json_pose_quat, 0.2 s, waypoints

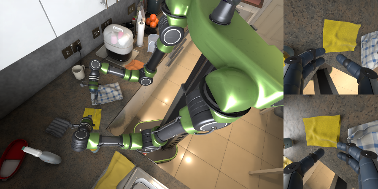R 535 -146 1033, 15 33 -93, -9 -94 -34, 25, tips 0 -22 145, 12 21 147, -12 21 147. L 559 34 1033, 5 -35 -94, -17 -93 34, 23, tips 0 21 145, 12 -19 146, -12 -20 147. Base. Camera 370 386 1903, -16 -52 -84, -98 17 9
{"right": {"position": [0.535, -0.146, 1.033], "rotation": [0.171, -0.981, 0.057, -0.066], "gripper": 0.025, "thumb": [0.000, -0.022, 0.145], "index": [0.012, 0.021, 0.147], "middle": [-0.012, 0.021, 0.147]}, "left": {"position": [0.559, 0.034, 1.033], "rotation": [0.175, 0.981, -0.078, 0.038], "gripper": 0.023, "thumb": [0.000, 0.021, 0.145], "index": [0.012, -0.019, 0.146], "middle": [-0.012, -0.020, 0.147]}, "base": [0.000, 0.000, 0.000]}

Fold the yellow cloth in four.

{"right": {"position": [0.537, -0.145, 1.029], "rotation": [0.162, -0.983, 0.057, -0.061], "gripper": 0.030, "thumb": [0.000, -0.024, 0.145], "index": [0.012, 0.023, 0.147], "middle": [-0.012, 0.023, 0.147]}, "left": {"position": [0.558, 0.033, 1.030], "rotation": [0.183, 0.981, -0.052, 0.042], "gripper": 0.014, "thumb": [0.000, 0.016, 0.145], "index": [0.012, -0.016, 0.146], "middle": [-0.012, -0.015, 0.147]}}
